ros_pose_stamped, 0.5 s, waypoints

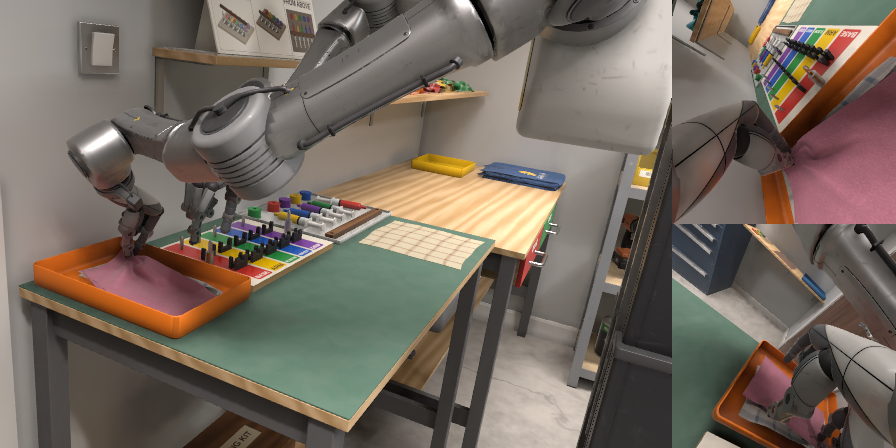R 561 176 129, 7 5 -100, 0 100 5, 47, tips 12 8 134, 16 93 135, 7 48 80, -11 43 72. L 751 161 44, 28 0 -96, 0 100 0, 0, tips 17 -42 135, 18 -58 136, 7 -48 76, -11 -44 67. Base. Camera 12 886 434, 40 -87 -29, -89 -45 11
right_pose: {position: {x: 0.5605, y: 0.1761, z: 0.1292}, orientation: {x: 0.001, y: 0.999, z: 0.026, w: 0.035}}
right_gripper: {position: 0.0465}
right_thumb: {thumb_x: 0.0115, thumb_y: 0.0077, thumb_z: 0.1342}
right_index: {index_x: 0.0163, index_y: 0.0932, index_z: 0.1354}
right_middle: {middle_x: 0.0069, middle_y: 0.0475, middle_z: 0.0804}
right_ring: {ring_x: -0.0107, ring_y: 0.0433, ring_z: 0.0716}
left_pose: {position: {x: 0.7514, y: 0.1607, z: 0.0437}, orientation: {x: 0.002, y: 0.990, z: -0.001, w: 0.142}}
left_gripper: {position: 0.0000}
left_thumb: {thumb_x: 0.0170, thumb_y: -0.0419, thumb_z: 0.1350}
left_index: {index_x: 0.0177, index_y: -0.0582, index_z: 0.1362}
left_middle: {middle_x: 0.0067, middle_y: -0.0479, middle_z: 0.0757}
left_ring: {ring_x: -0.0106, ring_y: -0.0445, ring_z: 0.0666}
base: {forward: 0.0000, left: 0.0000, turn_left: 0.000}

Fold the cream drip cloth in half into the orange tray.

right_pose: {position: {x: 0.5606, y: 0.1760, z: 0.1291}, orientation: {x: 0.001, y: 0.999, z: 0.026, w: 0.035}}
right_gripper: {position: 0.0463}
right_thumb: {thumb_x: 0.0122, thumb_y: 0.0082, thumb_z: 0.1343}
right_index: {index_x: 0.0163, index_y: 0.0928, index_z: 0.1354}
right_middle: {middle_x: 0.0069, middle_y: 0.0473, middle_z: 0.0797}
right_ring: {ring_x: -0.0106, ring_y: 0.0428, ring_z: 0.0712}
left_pose: {position: {x: 0.7518, y: 0.1600, z: 0.0434}, orientation: {x: 0.002, y: 0.990, z: -0.001, w: 0.142}}
left_gripper: {position: 0.0042}
left_thumb: {thumb_x: 0.0159, thumb_y: -0.0365, thumb_z: 0.1342}
left_index: {index_x: 0.0170, index_y: -0.0657, index_z: 0.1356}
left_middle: {middle_x: 0.0067, middle_y: -0.0469, middle_z: 0.0807}
left_ring: {ring_x: -0.0106, ring_y: -0.0432, ring_z: 0.0714}
